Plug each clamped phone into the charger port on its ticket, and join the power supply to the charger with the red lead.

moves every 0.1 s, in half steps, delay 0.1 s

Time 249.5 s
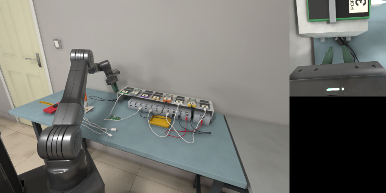C523 R448610524538592489471500404025e419530443

hold
hold
hold
R500496496
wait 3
R506508494499502497482
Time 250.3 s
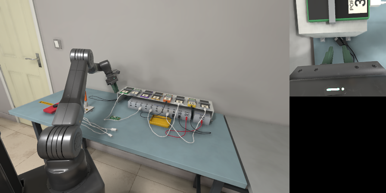C523 R448609524538592489471500404025e419530442

R510518489498502495500
R515528485498502492500
R516530483498504492500
R516532483498504492500
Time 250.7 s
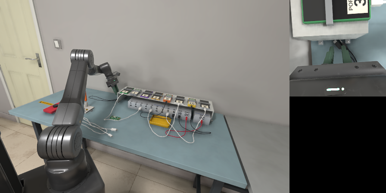C523 R451614522541590487470500405010e419531443

R513530484498502492500
R507524490498502495500
R502518496
R496510503501498498500
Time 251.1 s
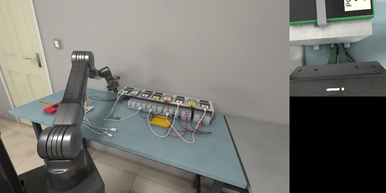C523 R453620520545588484468500405004e419533444

R490504506500494500500
R483500511500492500500
R477500517500490500500
R476500519502486501500
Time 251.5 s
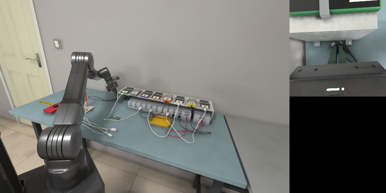C523 R451621522546588486472500404004e418534445

R476500519502484501500
R477502522500480500500
R481498524500476500500
R482496522502474501500
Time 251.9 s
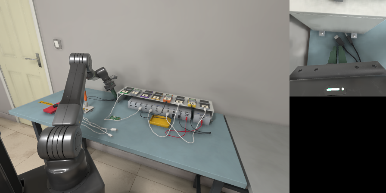C523 R446622527548588493485500401004e415536446

R480496521502474501500
R480498521500474500500
R480498521500476500500
R485496515500482500500
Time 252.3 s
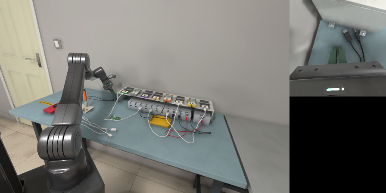C523 R442621532548588502504500400004e413536446

R491492509500486500500
R496484503500490500500
R498478499502490501527
R497478496501480503500
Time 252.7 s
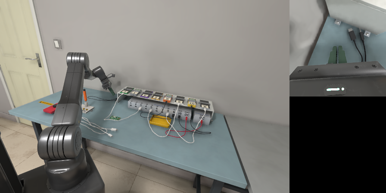C523 R440619534547588506514500401004e412535445

R497484496500470504500
R497490494499462506500
R497490494499456506500
R497488494497454505500
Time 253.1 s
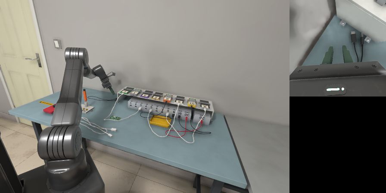C523 R439617534541589517537500407031e413528440

R497488494497456505500
R496490495497456505500
R496488495497458505500
R496492495496468503500
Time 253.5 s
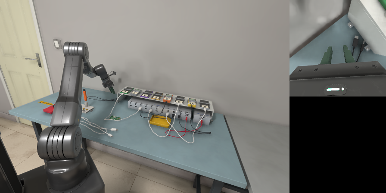C523 R438615533531591527566500424031e416522435

R498494495496478503500
R499496497499488502500
hold
R499498497
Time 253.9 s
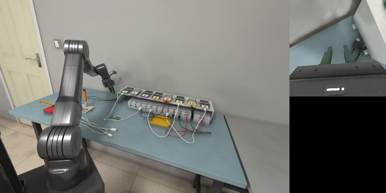C523 R438614533525592530576500435031e418519433

R499498497500500500500
R502498496500502500494
R506498494501508498500
R509498491502518496500
R513500484504532497500
R519500481505544496500
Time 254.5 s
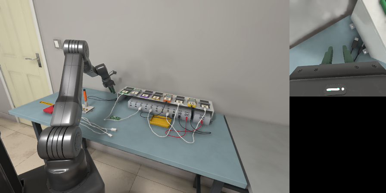C523 R439614532528592528571500430025e417519433

R524500476504550493500
R525502475504554493500
R525502475504552493500
R523502478504544493500
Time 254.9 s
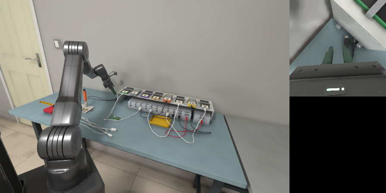C523 R443614527540590519542500409025e416521434

R524506481501528494500
R523512483499514497500
R515510488500506500500
hold
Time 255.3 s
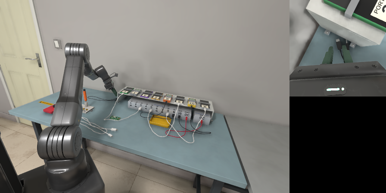C523 R448616524547588510520500402025e417523436

hold
hold
R506508501
R511522501500502500500
R509530500
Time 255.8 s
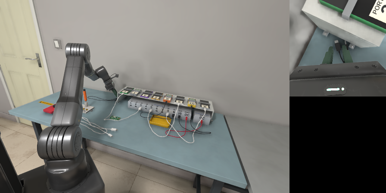C523 R450617523547588509520500402025e417523437

R504526500
R503514499
R501504498
hold
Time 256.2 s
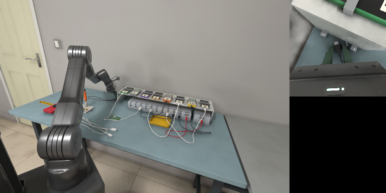C523 R451623524547588509519500402025e418526439

R499498497500500500475
hold
hold
hold
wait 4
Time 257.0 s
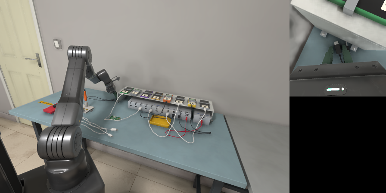C523 R451623524547588509519500402019e418526439

hold
hold
R499484497
R499464497
R493442496501498498500
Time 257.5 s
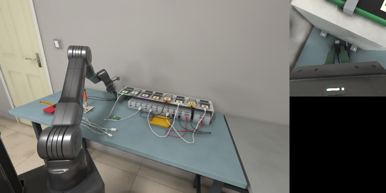C523 R451622524547588509519500402015e418526439

R488424493501494498500
R480404491501488498500
R472390490501482498500
R468382488499480497500
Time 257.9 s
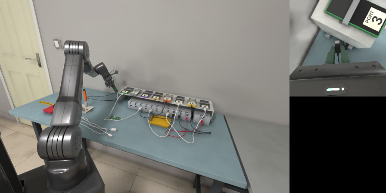C523 R448607523547587512523500403015e417519432

R466380487499480497500
R468380488501480498500
R469380486501480498500
R474384477500478500500
